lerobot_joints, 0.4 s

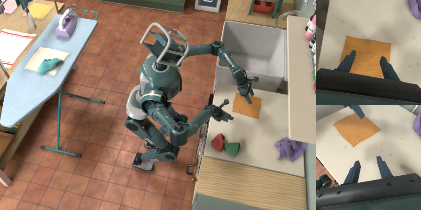R joints 125 51 -124 126 -111 35 30, 479 -106 938, 56 46 -69, 78 -58 24, 44. L joints 89 28 -81 90 61 -78 55, 607 83 926, 56 -9 -82, -15 -99 0, 64. Torso joints 281. Base. Camera 317 -1277 2458, -14 60 -79, 97 24 0
{"right_j1.pos": 124.6, "right_j2.pos": 50.6, "right_j3.pos": -124.3, "right_j4.pos": 125.8, "right_j5.pos": -110.9, "right_j6.pos": 35.3, "right_j7.pos": 29.9, "right_grip.pos": 40, "left_j1.pos": 88.6, "left_j2.pos": 27.6, "left_j3.pos": -80.6, "left_j4.pos": 90.3, "left_j5.pos": 60.7, "left_j6.pos": -78.1, "left_j7.pos": 54.9, "left_grip.pos": 59, "t1.pos": 280.6, "forward.pos": 0.0, "left.pos": 0.0, "turn_left.pos": 0.0}

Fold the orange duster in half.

{"right_j1.pos": 124.5, "right_j2.pos": 50.5, "right_j3.pos": -124.3, "right_j4.pos": 125.4, "right_j5.pos": -110.7, "right_j6.pos": 35.0, "right_j7.pos": 29.5, "right_grip.pos": 40, "left_j1.pos": 88.5, "left_j2.pos": 27.4, "left_j3.pos": -80.6, "left_j4.pos": 89.9, "left_j5.pos": 60.7, "left_j6.pos": -77.9, "left_j7.pos": 54.7, "left_grip.pos": 59, "t1.pos": 280.6, "forward.pos": -54.1, "left.pos": 25.5, "turn_left.pos": -0.1}
